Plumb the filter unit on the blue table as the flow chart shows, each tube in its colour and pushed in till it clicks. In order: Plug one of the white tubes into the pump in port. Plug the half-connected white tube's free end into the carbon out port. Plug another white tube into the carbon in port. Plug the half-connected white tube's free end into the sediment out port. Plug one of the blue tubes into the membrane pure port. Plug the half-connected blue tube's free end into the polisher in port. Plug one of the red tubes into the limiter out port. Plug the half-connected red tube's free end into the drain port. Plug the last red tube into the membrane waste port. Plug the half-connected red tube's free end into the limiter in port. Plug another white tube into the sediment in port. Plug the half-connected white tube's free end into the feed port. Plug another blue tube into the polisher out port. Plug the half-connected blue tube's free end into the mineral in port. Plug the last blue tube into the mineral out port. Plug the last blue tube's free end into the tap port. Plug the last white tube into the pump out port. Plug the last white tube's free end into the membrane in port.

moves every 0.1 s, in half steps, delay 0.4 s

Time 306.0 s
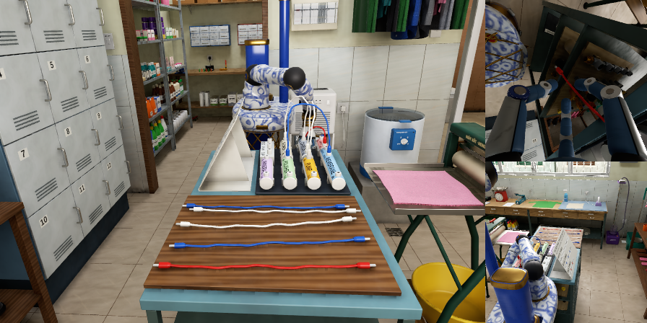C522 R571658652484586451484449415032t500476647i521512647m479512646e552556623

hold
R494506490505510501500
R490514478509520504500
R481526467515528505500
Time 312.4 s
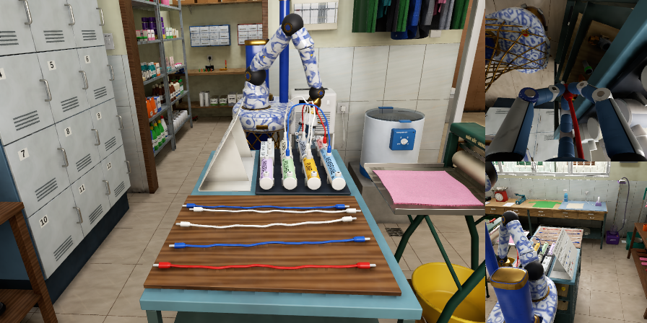C522 R566635642473595485469477408008t500489645i511506646m488507646e553499653

R488360484519490501500
R496358477516488500500
R502362471512488497500
R507362464509484495500
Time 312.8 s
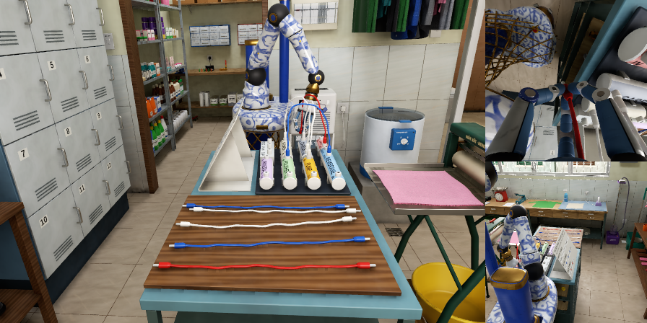C522 R563614641474596494472487405008t500489645i510506646m488507646e538489657

R508366458504482495500
R492368451499476498500
R469378446496470500500
R430404448493464504500
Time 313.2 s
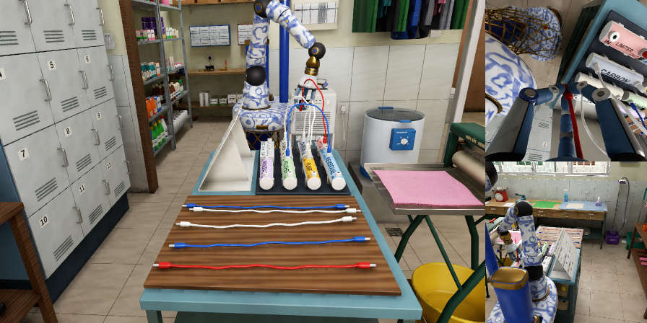C522 R563585636477597501481496402008t500489645i510506646m488508645e523478672

R398438448490458506500
R383482446488454503500
R382522441486452496500
R399564438486454487500
